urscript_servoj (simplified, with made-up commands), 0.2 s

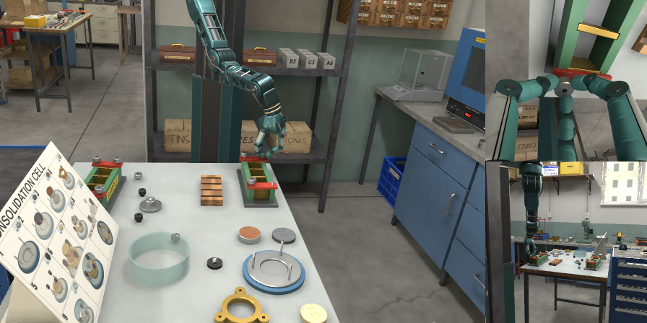R joints -66 36 55 21 -72 131, 270 472 933, 8 -19 -98, 36 -91 20, 20, tips 0 -20 151, 14 8 150, -17 10 152. Torso joints 824. Base. Camera 1507 1109 1538, -78 -46 -42, -53 85 7
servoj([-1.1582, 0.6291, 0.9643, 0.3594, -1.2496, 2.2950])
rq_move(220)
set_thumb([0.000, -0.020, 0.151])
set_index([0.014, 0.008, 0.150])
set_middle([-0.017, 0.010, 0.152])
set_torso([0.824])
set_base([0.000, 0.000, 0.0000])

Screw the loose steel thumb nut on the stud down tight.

servoj([-1.1688, 0.6106, 0.9982, 0.2497, -1.1767, 2.5950])
rq_move(247)
set_thumb([0.000, 0.003, 0.138])
set_index([-0.012, -0.007, 0.132])
set_middle([0.014, -0.008, 0.129])
set_base([0.000, 0.000, -0.0002])
